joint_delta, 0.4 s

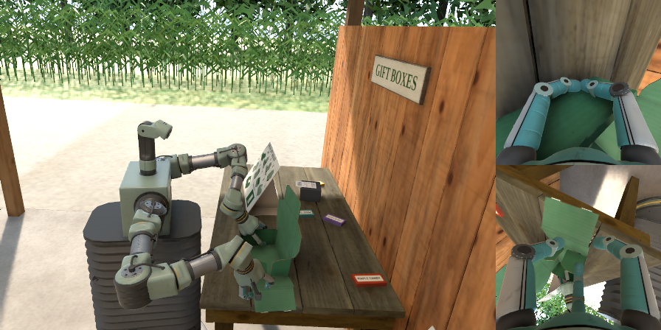R joints 75 95 -67 117 131 -79 -116, 392 -419 103, 37 39 -84, -89 41 -20, 50, tips 0 -33 147, 28 17 147, -28 16 147. L joints 104 2 -115 115 -153 95 120, 494 -36 19, 62 2 -78, 69 45 56, 6, tips 0 11 143, 6 0 140, -14 -6 144. Torso joints 255. Base. Camera 168 -1367 904, 17 92 -36, 99 -16 5

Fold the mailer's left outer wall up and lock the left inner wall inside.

R500498501497502497501500t500500500i499500500m500500500 L488468442506424536552494t500499499i498498500m512505495 T499 B500500500
